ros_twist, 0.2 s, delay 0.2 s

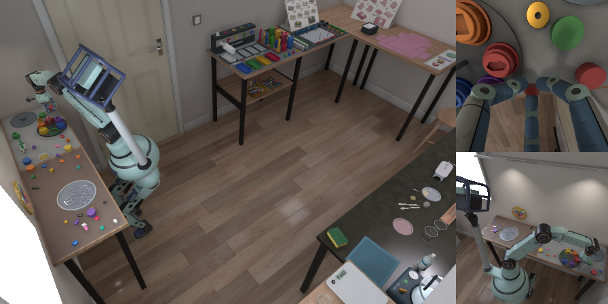R 199 -548 68, 0 0 -100, -62 -78 0, 14, tips 0 -15 147, 13 7 147, -13 7 147. Base. Camera 248 1534 1411, -42 -56 -71, -80 60 1

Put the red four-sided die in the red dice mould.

twist: {linear: {x: 0.051, y: 0.062, z: -0.004}, angular: {x: 0.02, y: -0.02, z: 0.14}}
gripper: {position: 0.000}
thumb: {thumb_x: 0.000, thumb_y: 0.000, thumb_z: 0.000}
index: {index_x: 0.000, index_y: 0.000, index_z: 0.000}
middle: {middle_x: 0.000, middle_y: 0.000, middle_z: 0.000}
cmd_vel: {linear: {x: 0.000, y: 0.000}, angular: {z: 0.00}}
